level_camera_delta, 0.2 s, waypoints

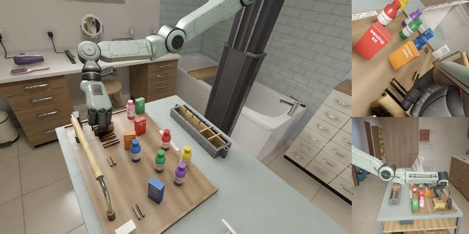R -241 468 515, -20 97 -14, 60 1 -80, 17, tips 19 38 149, 31 74 150, 9 75 150, -14 48 79. Base. Camera 527, 7 61 79, 99 -12 0

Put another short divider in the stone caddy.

R500500500500500500498t500502500i500498500m500499500r500500499 B500500500
